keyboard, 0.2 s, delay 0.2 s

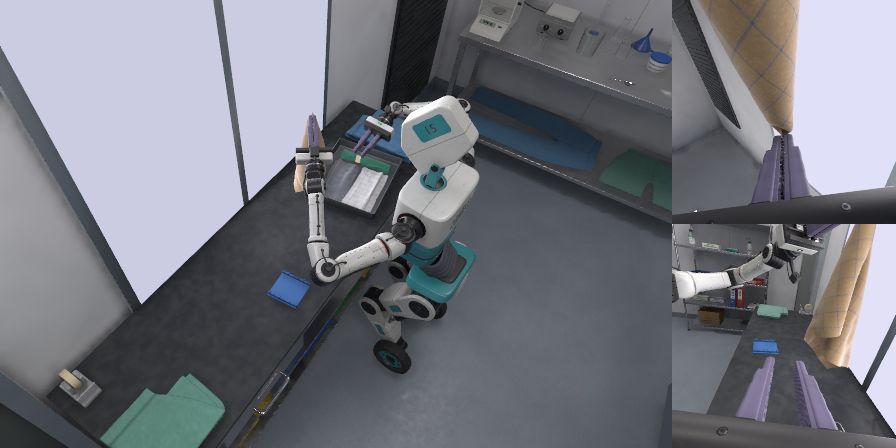R 172 1337 1458, -58 28 -76, -79 1 61, 27. L -25 1095 1356, -8 -41 91, -100 -1 -9, 2. Base. Camera 1639, 4 78 62, 100 -6 0

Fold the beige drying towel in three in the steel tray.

R> d1 r1 w1 k1 j1 L> d2 r4 s2 e2 x2
